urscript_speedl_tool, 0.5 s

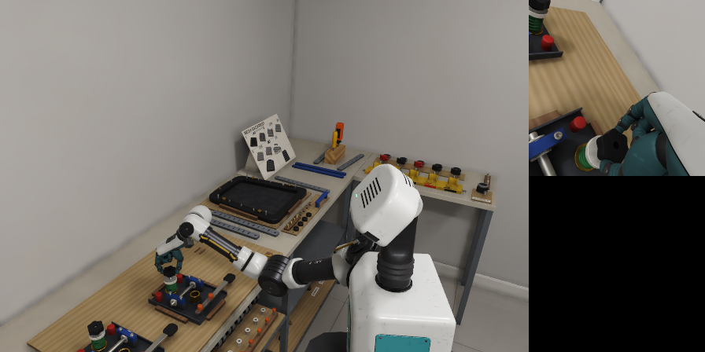R -303 867 1112, 0 100 0, -100 0 -3, 19, tips 15 23 124, 15 70 125, 7 45 63, -10 43 56, -22 41 51. Base. Camera 1773, 1 42 91, 100 -2 0

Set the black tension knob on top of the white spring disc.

speedl(in_tool([0.002, 0.001, 0.011, 0.00, 0.00, 0.00]), a=5)
rq_move(244)
set_thumb([0.000, 0.000, 0.000])
set_index([0.000, 0.000, 0.000])
set_middle([0.000, 0.000, 0.000])
set_ring([0.000, 0.000, 0.000])
set_little([0.000, 0.000, 0.000])
set_base([0.000, 0.000, 0.000])
